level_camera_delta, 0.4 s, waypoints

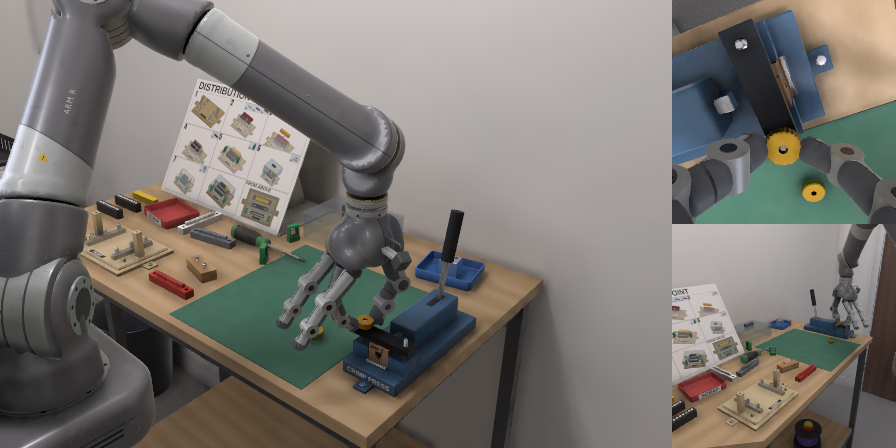R 45 554 857, 0 100 0, -89 0 -45, 20, tips 0 -23 175, 30 119 161, 0 20 176, -30 120 161. Camera 637, 0 42 91, 100 0 0

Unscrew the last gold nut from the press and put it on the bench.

R501500499500430500485t500536481i500488508m500448466r500488508
